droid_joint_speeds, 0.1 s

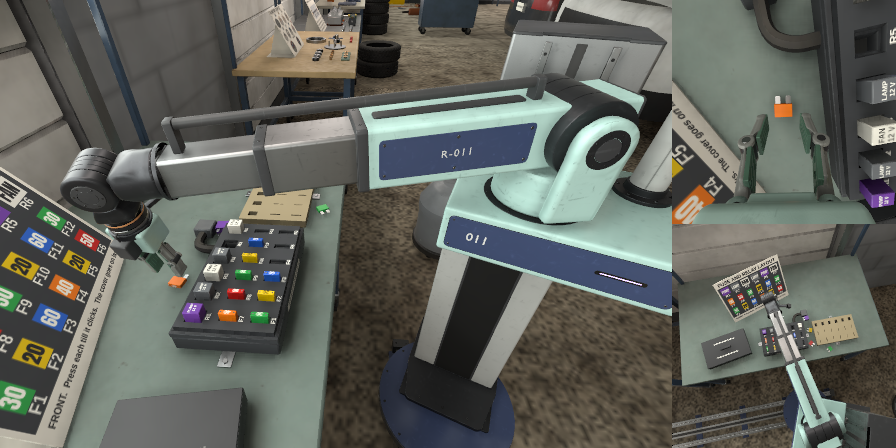R joints 58 85 116 116 -12 -90 110, 365 -593 59, -22 -3 -98, -22 98 1, 40. Torso joints 709. Base. Camera 646 -88 537, -71 -35 -62, -44 90 0

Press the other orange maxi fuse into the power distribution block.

[-0.10, -0.08, 0.006, 0.006, -0.27, -0.02, 0.19, 0.58, 0.000, 0.000, 0.000, 0.00]
